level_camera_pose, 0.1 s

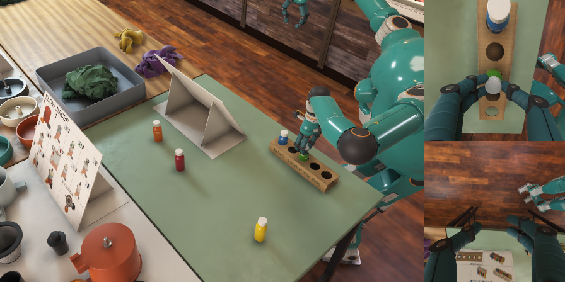R 350 721 1473, 1 100 0, 73 0 -68, 43, tips 0 -31 145, 12 29 146, -12 29 146. L 352 954 946, 0 100 0, 78 0 62, 18, tips 0 18 145, 12 -18 146, -12 -16 146. Base. Camera 1052, 0 70 72, 100 -1 0
R587680618501600500573500432043t500500500i500500500m500500500 L588738487500600500578500562018t500500500i500500500m500500500 B500500500

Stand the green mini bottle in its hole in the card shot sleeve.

R588680618501600500573500432044 L588739487500600500578500562003t500489496i500509497m500506498
